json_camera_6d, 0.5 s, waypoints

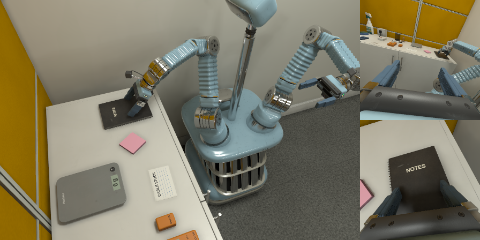R -220 -64 1177, -62 63 46, -26 -72 64, 94. L 500 -96 1032, -94 30 -18, -34 -74 58, 94. Camera 872, 1 -66 -75
{"right": {"position": [-0.220, -0.064, 1.177], "rotation": [-0.736, -0.279, -0.616, -0.259, -0.725, 0.638], "gripper": 0.094}, "left": {"position": [0.500, -0.096, 1.032], "rotation": [-0.042, -0.610, -0.792, -0.343, -0.735, 0.584], "gripper": 0.094}}

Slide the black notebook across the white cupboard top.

{"right": {"position": [-0.218, -0.074, 1.167], "rotation": [-0.729, -0.295, -0.617, -0.251, -0.724, 0.643], "gripper": 0.094}, "left": {"position": [0.499, -0.096, 1.031], "rotation": [-0.041, -0.609, -0.792, -0.343, -0.736, 0.584], "gripper": 0.094}}
